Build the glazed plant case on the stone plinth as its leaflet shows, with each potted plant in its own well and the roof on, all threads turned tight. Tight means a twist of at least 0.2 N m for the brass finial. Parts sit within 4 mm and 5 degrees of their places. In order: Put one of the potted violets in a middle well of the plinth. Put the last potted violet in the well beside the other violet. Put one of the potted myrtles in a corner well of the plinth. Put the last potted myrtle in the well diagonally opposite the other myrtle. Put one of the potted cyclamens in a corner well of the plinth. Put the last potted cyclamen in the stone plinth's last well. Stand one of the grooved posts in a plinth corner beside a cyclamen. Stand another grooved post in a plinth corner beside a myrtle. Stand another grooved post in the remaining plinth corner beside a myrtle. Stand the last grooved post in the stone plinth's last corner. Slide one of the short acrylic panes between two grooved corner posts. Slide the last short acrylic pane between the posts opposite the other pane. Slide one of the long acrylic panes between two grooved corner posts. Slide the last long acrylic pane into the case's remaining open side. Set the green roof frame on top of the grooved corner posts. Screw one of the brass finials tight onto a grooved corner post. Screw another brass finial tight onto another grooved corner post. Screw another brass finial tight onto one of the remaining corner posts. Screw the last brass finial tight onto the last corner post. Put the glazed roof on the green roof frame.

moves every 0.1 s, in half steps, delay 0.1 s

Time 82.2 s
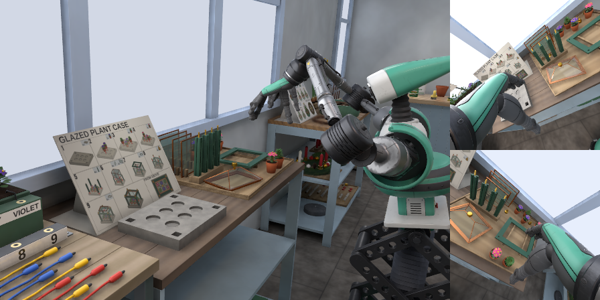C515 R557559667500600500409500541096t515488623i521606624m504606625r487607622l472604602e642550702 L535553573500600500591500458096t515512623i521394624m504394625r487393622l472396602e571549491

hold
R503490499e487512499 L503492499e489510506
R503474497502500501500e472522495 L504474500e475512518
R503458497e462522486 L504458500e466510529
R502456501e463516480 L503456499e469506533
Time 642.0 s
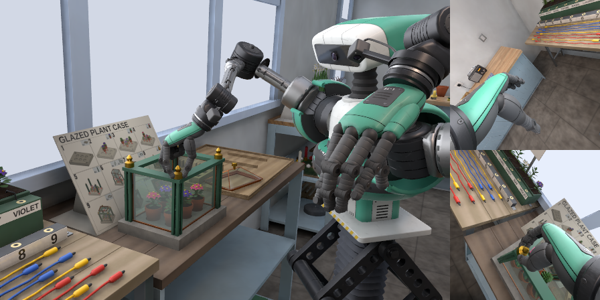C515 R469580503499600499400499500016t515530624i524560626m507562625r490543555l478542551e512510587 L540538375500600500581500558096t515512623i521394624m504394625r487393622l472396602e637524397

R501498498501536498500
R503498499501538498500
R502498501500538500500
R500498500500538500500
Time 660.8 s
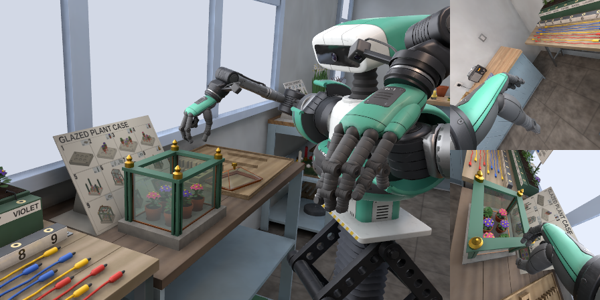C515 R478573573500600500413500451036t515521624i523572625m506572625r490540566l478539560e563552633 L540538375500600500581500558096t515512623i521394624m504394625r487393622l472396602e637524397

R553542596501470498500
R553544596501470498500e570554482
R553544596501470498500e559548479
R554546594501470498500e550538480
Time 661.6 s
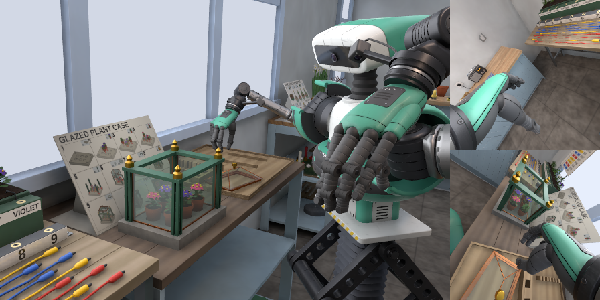C515 R499590611499600500439500421036t515521624i523572625m506572625r490540566l478539560e589572626 L540538375500600500581500558096t515512623i521394624m504394625r487393622l472396602e637524397

R545538579502476496500e510500498
R533528561501480498500e504494502
R520522541501488498500e505486504
R509514519503494499500
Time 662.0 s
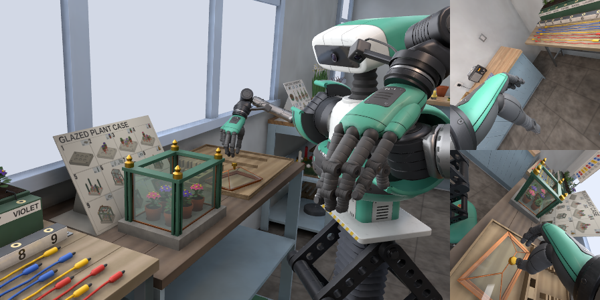C515 R508598627499600500453500412036t515521624i523572625m506572625r490540566l478539560e592573625 L540538375500600500581500558096t515512623i521394624m504394625r487393622l472396602e637524397

R503506508503498499500
hold
hold
hold
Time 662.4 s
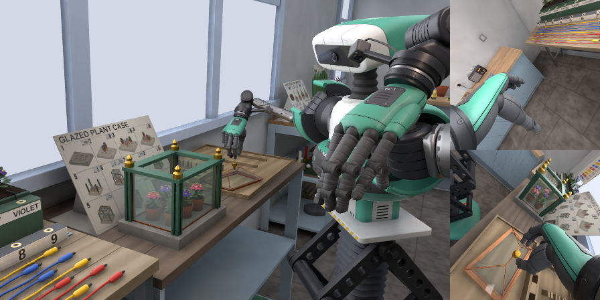C515 R510600630500600501455501411036t515521624i523572625m506572625r490540566l478539560e593572625 L540538375500600500581500558096t515512623i521394624m504394625r487393622l472396602e637524397

R497520503
R493538506
R496546505
R497540503
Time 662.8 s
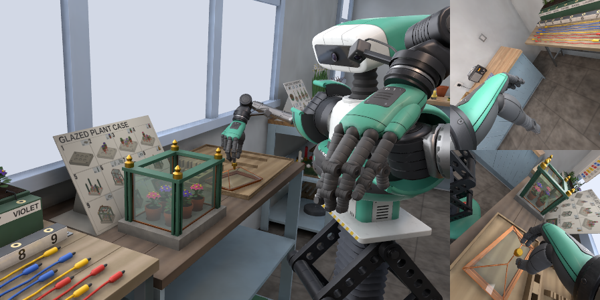C515 R509604631500600501455501411036t515521624i523572625m506572625r490540566l478539560e593572625 L540538375500600500581500558096t515512623i521394624m504394625r487393622l472396602e637524397

R500526500
hold
hold
hold
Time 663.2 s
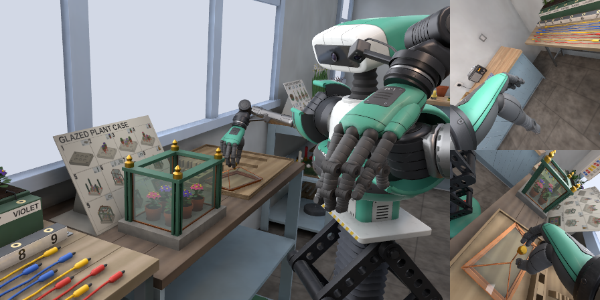C515 R509609631500600501455501411036t515521624i523572625m506572625r490540566l478539560e593572625 L540538375500600500581500558096t515512623i521394624m504394625r487393622l472396602e637524397

hold
Rt500505500i500495500m500495500
hold
Rt500505500i500495500m500495500
Rt500504500i500495500m500495500
Rt500504500i500495500m500495500
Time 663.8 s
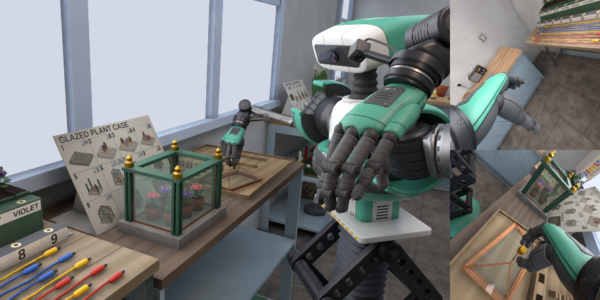C515 R509609631500600501455501411026t515526624i523567625m506567625r490540566l478539560e593572625 L540538375500600500581500558096t515512623i521394624m504394625r487393622l472396602e637524397

Rt500504500i500495500m500495500
Rt500504500i500499500m500495500
Rt500504500m500495500
Rt500503499i500497499m500499499
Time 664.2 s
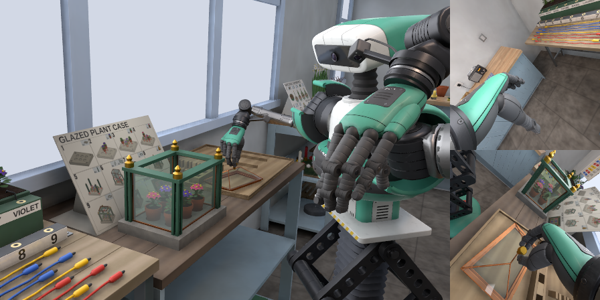C515 R509609631500600501455501411017t515530625i524563626m506562626r490540566l478539560e593572625 L540538375500600500581500558096t515512623i521394624m504394625r487393622l472396602e637524397

Rt501507498i500495499m500497498r500500498l501501498
Rt501509497i499494498m500496497r500500497
Ri499495499m500495498r500500497l501500497
Ri499495499r500500497l501500497
Rr500500497
Rt501509497r500500497l500500498
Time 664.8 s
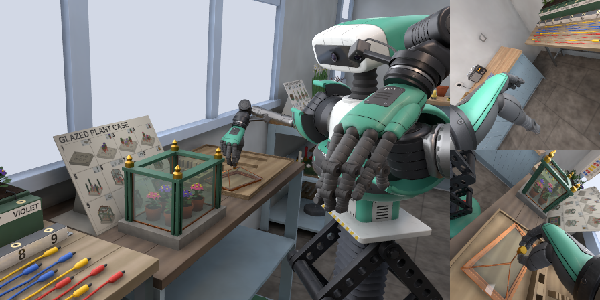C515 R509609631500600501455501411015t515532624i524562626m507561625r490540562l479539556e593572625 L540538375500600500581500558096t515512623i521394624m504394625r487393622l472396602e637524397

Rr500500497l500500498
Ri499494498l500500498
R500496500t501510497m499495498r500501498l500501498
R500478500
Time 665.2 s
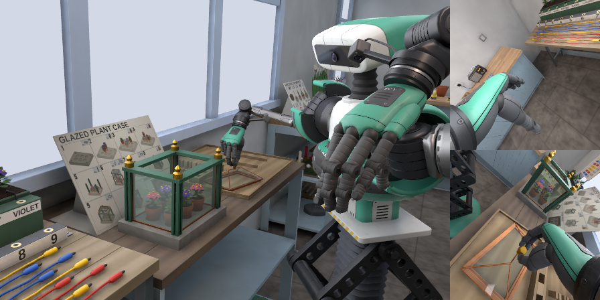C515 R509609631500600501455501411015t515532624i524561626m507561625r490540559l479539553e593572625 L540538375500600500581500558096t515512623i521394624m504394625r487393622l472396602e637524397

R499456497t501511497r499501498l500501499e491496505
R496432490m500495498r499501499l500501499e486492507
R490416478500498500500t501512497i499494498e480488511
R480412459503496499500i499493498r500502499l500501499e472482514
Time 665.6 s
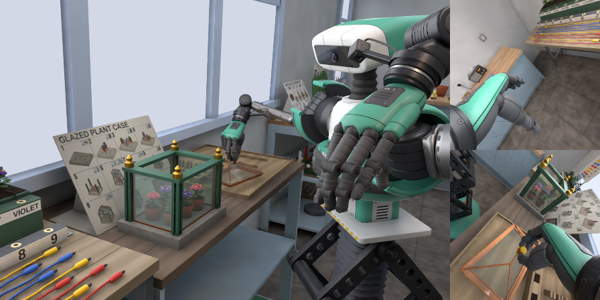C515 R508602630500600501455501411014t515532624i524561625m506560625r490541557l478541552e592572625 L540538375500600500581500558096t515512623i521394624m504394625r487393622l472396602e637524397

R472418438503494499500
R464420426504494502500
R461422421504494502500
R461420421
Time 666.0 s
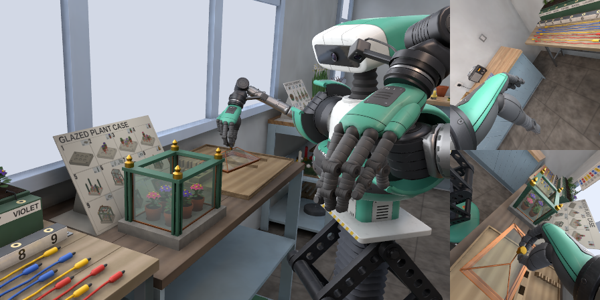C515 R503585619500600503458503409014t515532624i524561626m506560625r490543556l478542551e586567629 L540538375500600500581500558096t515512623i521394624m504394625r487393622l472396602e637524397

R464420420502494501500e439466516
R463420422502494501500
R463422422504494502500
R461422421504494502500
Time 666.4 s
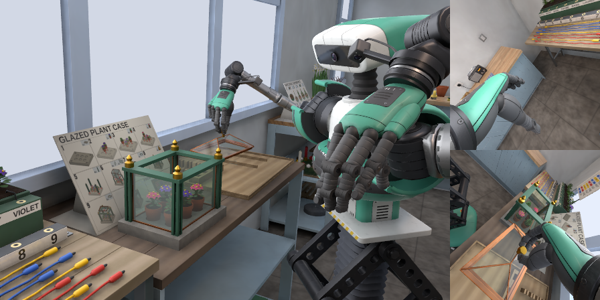C515 R496569603499600505462505408014t515532624i524561626m506560625r490543556l478542551e574560632 L540538375500600500581500558096t515512623i521394624m504394625r487393622l472396602e637524397

R462422419502494501500
R460426414502494501500
R457436411504494502500
R456454404504494502500
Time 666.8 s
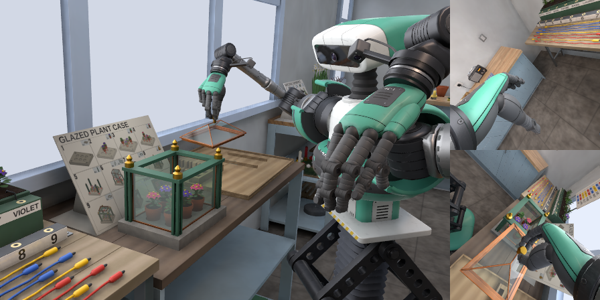C515 R488554587499600508466507406014t515532624i524561626m506560625r490543556l478542551e560548633 L540538375500600500581500558096t515512623i521394624m504394625r487393622l472396602e637524397

R454470398504492502500
R452486396504492502500
R451496395504492502500e433442463
R451502395504492502500
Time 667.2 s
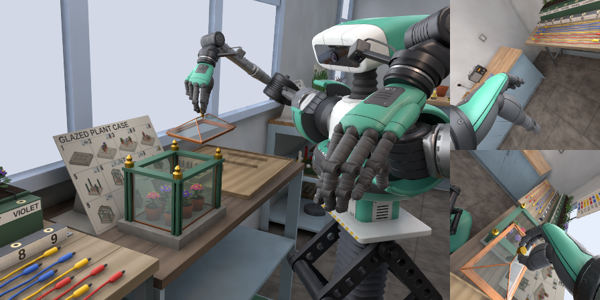C515 R478548567498599511471510405014t515532624i524561626m506560625r490543556l478542551e545535628 L540538375500600500581500558096t515512623i521394624m504394625r487393622l472396602e637524397

R450502397503492503500
R453506400503494503500
R457508411503494503500
R469514435504496502500
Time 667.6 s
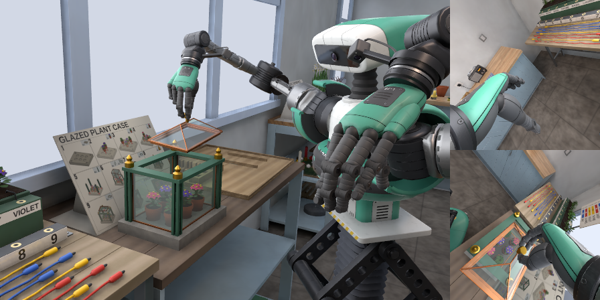C515 R468549546497599513476512404014t515532624i524561626m506560625r490543556l478542551e531525618 L540538375500600500581500558096t515512623i521394624m504394625r487393622l472396602e637524397

R478520458501496503500
R490528483e492498492
R498530495
R502520501
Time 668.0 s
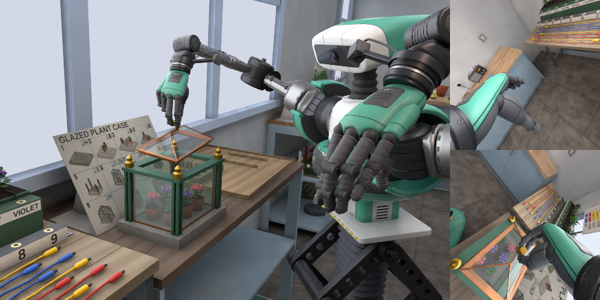C515 R463553536496599515479514403014t515532624i524561626m506560625r490543556l478542551e524522612 L540538375500600500581500558096t515512623i521394624m504394625r487393622l472396602e637524397

R502508501500500500500
R500500500
hold
hold
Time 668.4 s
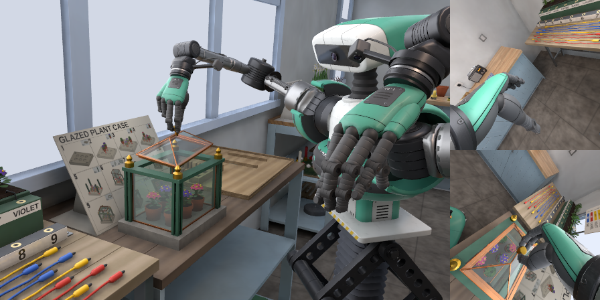C515 R464556536496599515479514403014t515532624i524561626m506560625r490543556l478542551e524523612 L540538375500600500581500558096t515512623i521394624m504394625r487393622l472396602e637524397

hold
hold
hold
R500500500
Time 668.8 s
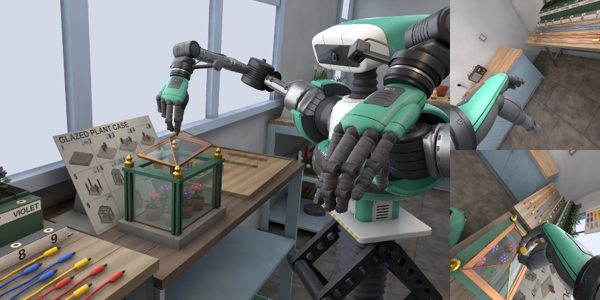C515 R464556536496599515479514403014t515532624i524561626m506560625r490543556l478542551e524523612 L540538375500600500581500558096t515512623i521394624m504394625r487393622l472396602e637524397

R500504500500502500500
R500508500499504502500
R502510501
R502510501501502503500
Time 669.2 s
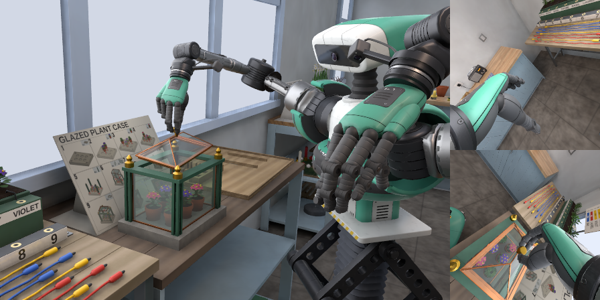C515 R463557536496599514477513403014t515532624i524561626m506560625r490543556l478542551e525523613 L540538375500600500581500558096t515512623i521394624m504394625r487393622l472396602e637524397

R503510499
R501510498500502500500
R502510496
R502506494498500499500
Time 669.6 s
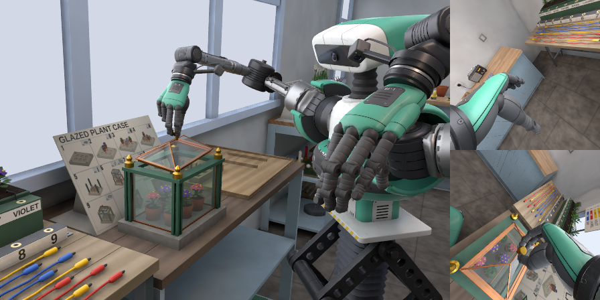C515 R464560536495599515476513404014t515532624i524561626m506560625r490543556l478542551e525524614 L540538375500600500581500558096t515512623i521394624m504394625r487393622l472396602e637524397

R505504493496500498500i498492497
R505502493496500498500
R502502494496500498500
R500504500494498500500
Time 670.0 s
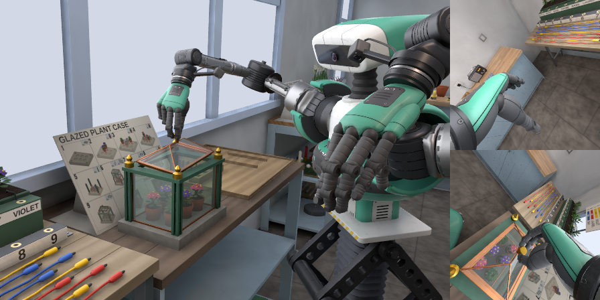C515 R464561535496599513476512404014t515532624i524561625m506560625r490543556l478542551e525525614 L540538375500600500581500558096t515512623i521394624m504394625r487393622l472396602e637524397

R498506506492500499500
R499508508491500496500
R499508508491500496500
R499508508492500499500
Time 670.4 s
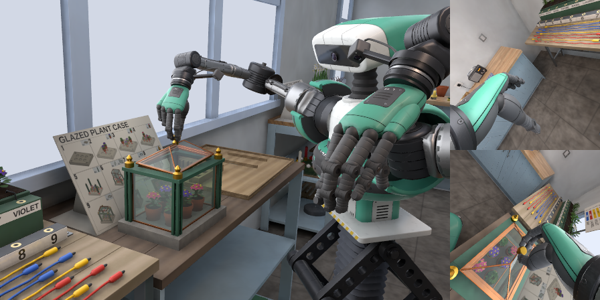C515 R464563535497600508476507403014t515532624i523561625m506560625r490543556l478542551e526527615 L540538375500600500581500558096t515512623i521394624m504394625r487393622l472396602e637524397

R499506508494500500500
R500504506494500498500
R498504506
R498504504496500498500
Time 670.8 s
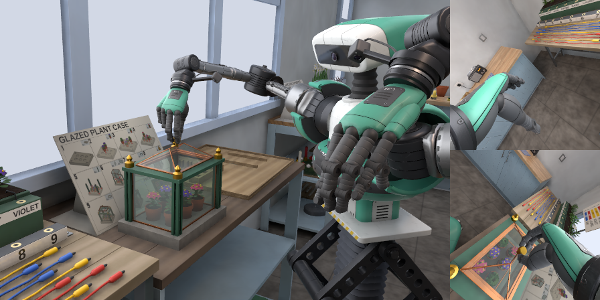C515 R464564536499600503477503403014t515532624i523561625m506560625r490543556l478542551e527529617 L540538375500600500581500558096t515512623i521394624m504394625r487393622l472396602e637524397

R498502504t501513496m500496499
R498502504
R499502502498500499500
R499502502
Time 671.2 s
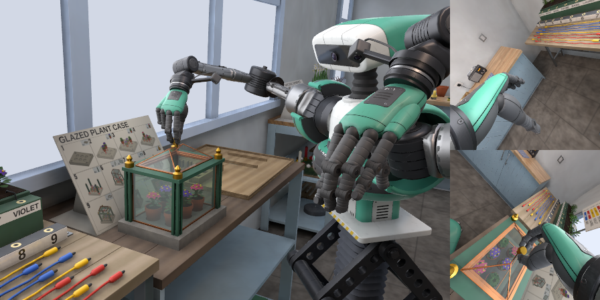C515 R463565537499600501477501403014t515532624i523561625m506560625r490543556l478542551e527529617 L540538375500600500581500558096t515512623i521394624m504394625r487393622l472396602e637524397

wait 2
Rt501509498i499494499m500497499
R499500502t500502500i500498500m500499500
Rt500499500i500501500m500501500
Rt500499500m500501500
Rt500498500i500502500m500502500
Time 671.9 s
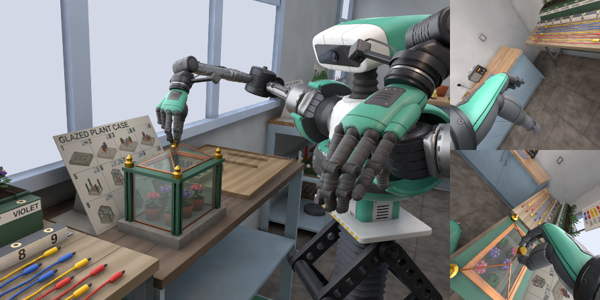C515 R463565537500600501477500403016t515530624i524562626m506561625r490543556l478542551e528530617 L540538375500600500581500558096t515512623i521394624m504394625r487393622l472396602e637524397

Rt500498500i500502500m500503500
Rt500494500i500506500m500508500r500499502l500499501
Rt500492500i500509500m500509500r500498504l500498504
Ri500507500r500499503l501497504
R503488499t500498500i500502500m500502500r500499506l501499505
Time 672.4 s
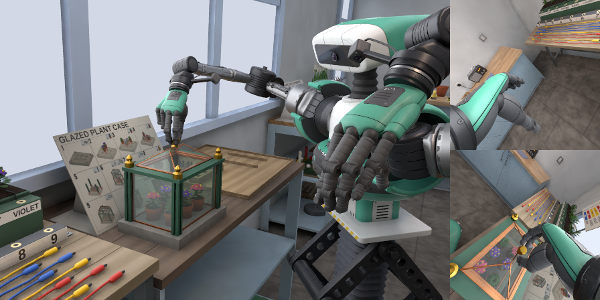C515 R463565537500600501477501403030t515525624i524569626m506569625r490542558l478541553e528530617 L540538375500600500581500558096t515512623i521394624m504394625r487393622l472396602e637524397

R501472498t500495500i500504500m500505500
R504456502t501490500i500510500m500510500r500499504l500500503
R510446506t501488500i500512500m500512500r500500502
R524446516r500500502l500500502e518486510
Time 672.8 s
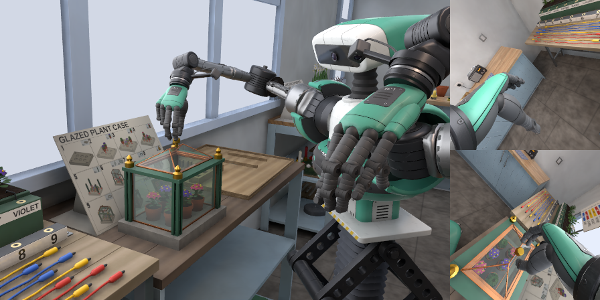C515 R464561537500600501477501403044t515518624i524576626m506577626r490540564l478539558e527529617 L540538375500600500581500558096t515512623i521394624m504394625r487393622l472396602e637524397

R540454528t500496500
R554460538
R558464542
R550470536
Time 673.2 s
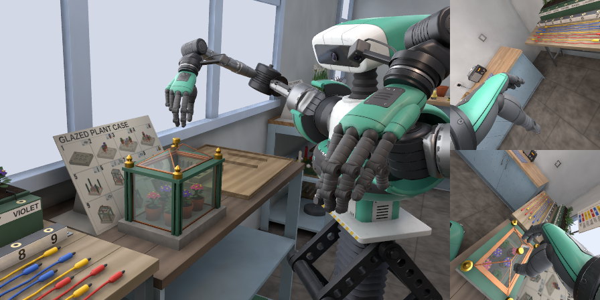C515 R471551542499600501476500403060t515509624i524584626m506584625r490540566l478539560e533528620 L540538375500600500581500558096t515512623i521394624m504394625r487393622l472396602e637524397

R539478525
R524488514
R510494506
hold
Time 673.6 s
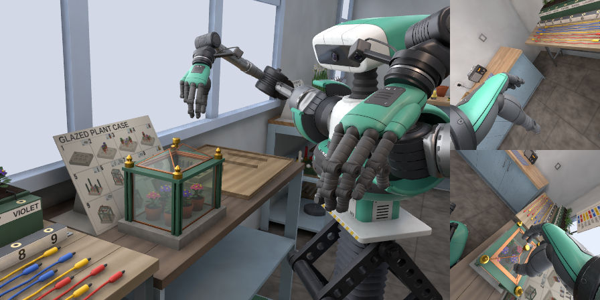C515 R479546548499600501476500403060t515509624i524584626m506584625r490540566l478539560e539530625 L540538375500600500581500558096t515512623i521394624m504394625r487393622l472396602e637524397

hold
hold
hold
hold
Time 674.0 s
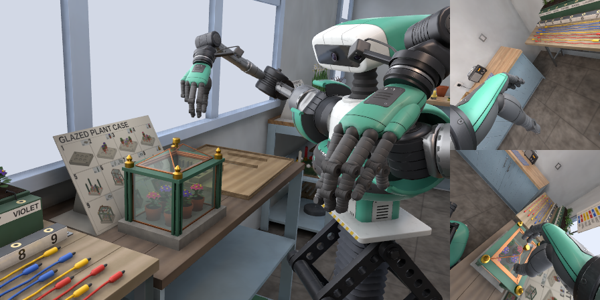C515 R479546548500600501477501403060t515509624i524584626m506584625r490540566l478539560e539530625 L540538375500600500581500558096t515512623i521394624m504394625r487393622l472396602e637524397

hold
hold
hold
hold
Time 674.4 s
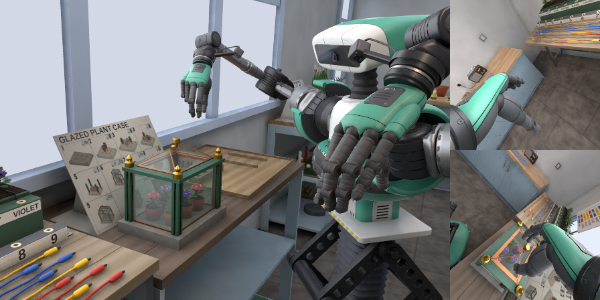C515 R479546548500600501477501403060t515509624i524584626m506584625r490540566l478539560e539530625 L540538375500600500581500558096t515512623i521394624m504394625r487393622l472396602e637524397

hold
hold
hold
hold
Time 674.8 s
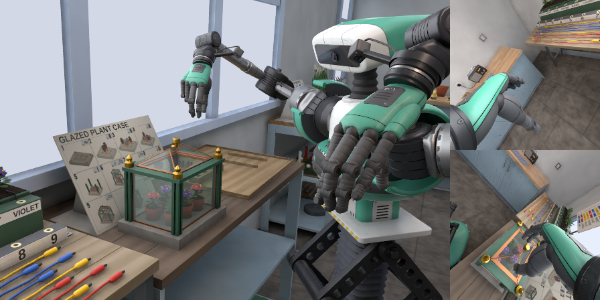C515 R479546548500600501477501403060t515509624i524584626m506584625r490540566l478539560e539530625 L540538375500600500581500558096t515512623i521394624m504394625r487393622l472396602e637524397

done
